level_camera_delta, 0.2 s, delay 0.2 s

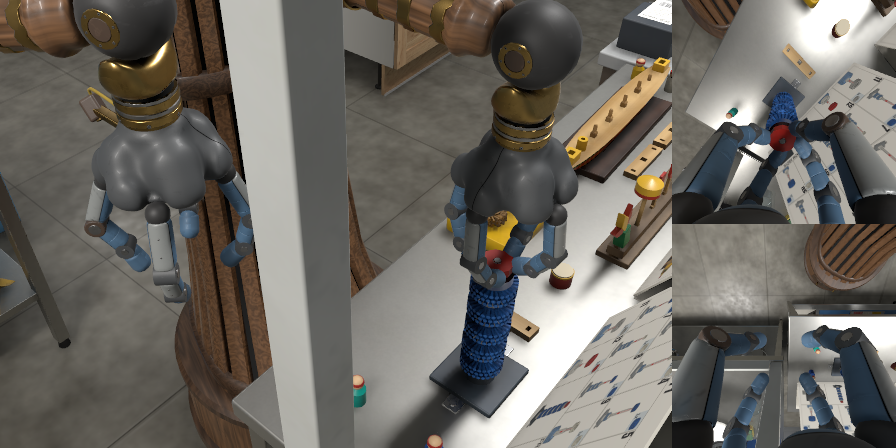R -182 536 562, 0 100 1, 100 0 5, 75, tips 0 -47 179, 48 0 179, 0 47 179, -48 0 179. L 174 607 612, 0 100 0, 74 0 67, 25, tips 0 23 175, 20 -17 174, -14 -21 174, -19 13 174. Base. Camera 832, -2 66 75, 100 3 0

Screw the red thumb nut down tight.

R500500501500500500501t500500499i500501500m500501500r500500500 L498496501500502500504t500502499i501500500m500498500r499500500 B500500500
